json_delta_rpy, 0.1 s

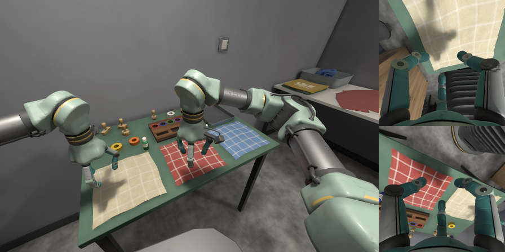R 447 -155 159, -1 0 -100, -7 100 0, 62, tips 0 -43 147, 32 19 147, -32 18 147. L 499 150 123, 0 0 -100, 42 -91 0, 62, tips 0 43 147, 32 -18 147, -32 -18 147. Base. Head -19 35. Camera 110 -29 533, 78 -26 -57, -32 -95 0

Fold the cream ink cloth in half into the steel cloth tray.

{"right": {"position": {"x": 7.0, "y": 8.6, "z": -3.7}, "rotation": {"roll": -0.2, "pitch": 0.1, "yaw": 0.4}, "grip": 0.35, "thumb": {"thumb_x": 0.0, "thumb_y": 3.2, "thumb_z": -1.5}, "index": {"index_x": -7.4, "index_y": -4.1, "index_z": -3.0}, "middle": {"middle_x": 7.4, "middle_y": -4.1, "middle_z": -3.0}}, "left": {"position": {"x": 1.0, "y": 4.1, "z": -2.6}, "rotation": {"roll": 0.0, "pitch": 0.0, "yaw": 2.5}, "grip": 0.38, "thumb": {"thumb_x": 0.0, "thumb_y": -1.7, "thumb_z": -1.0}, "index": {"index_x": -5.8, "index_y": 3.1, "index_z": -2.5}, "middle": {"middle_x": 5.7, "middle_y": 3.1, "middle_z": -2.5}}}
